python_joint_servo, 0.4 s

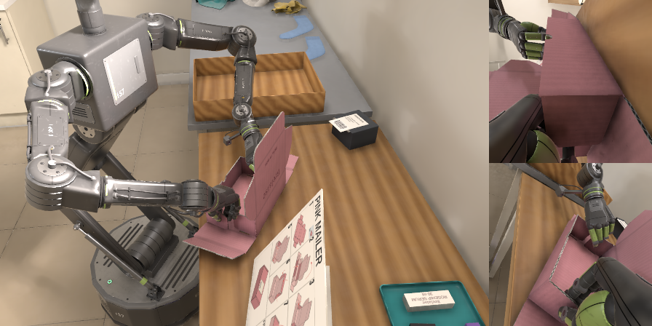R joints 80 52 -103 90 126 -46 -70, 463 -173 829, 2 10 -100, 7 99 10, 0, tips 17 37 124, 22 49 125, 4 48 125, -12 47 120, -27 49 109. L joints 74 40 -113 103 -26 -23 52, 526 57 812, 75 -7 -65, -7 98 -18, 0, tips 15 -37 105, 19 -51 108, 6 -46 62, -10 -43 56, -22 -42 51. Torso joints 397. Base. Camera 855 -857 1639, -33 71 -62, 92 39 -3
right.servo_j([1.402, 0.908, -1.791, 1.578, 2.193, -0.796, -1.220])
right.gripper.move(0.000)
right.move_thumb(0.017, 0.037, 0.124)
right.move_index(0.022, 0.049, 0.125)
right.move_middle(0.004, 0.048, 0.125)
right.move_ring(-0.012, 0.047, 0.120)
right.move_little(-0.027, 0.049, 0.109)
left.servo_j([1.295, 0.700, -1.974, 1.794, -0.453, -0.405, 0.909])
left.gripper.move(0.000)
left.move_thumb(0.015, -0.037, 0.105)
left.move_index(0.019, -0.051, 0.108)
left.move_middle(0.006, -0.046, 0.062)
left.move_ring(-0.010, -0.043, 0.056)
left.move_little(-0.022, -0.042, 0.051)
torso.move(0.397)
base.move(0.000, 0.000, 0.000)

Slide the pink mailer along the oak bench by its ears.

right.servo_j([1.389, 0.899, -1.797, 1.568, 2.193, -0.790, -1.221])
right.move_thumb(0.021, 0.075, 0.103)
right.move_index(0.018, 0.028, 0.114)
right.move_middle(0.005, 0.038, 0.119)
right.move_ring(-0.011, 0.041, 0.118)
left.servo_j([1.091, 0.694, -1.870, 1.774, -0.785, -0.600, 0.917])
left.move_thumb(0.021, -0.057, 0.091)
left.move_index(0.024, -0.032, 0.092)
left.move_middle(0.006, -0.045, 0.063)
left.move_little(-0.022, -0.042, 0.050)
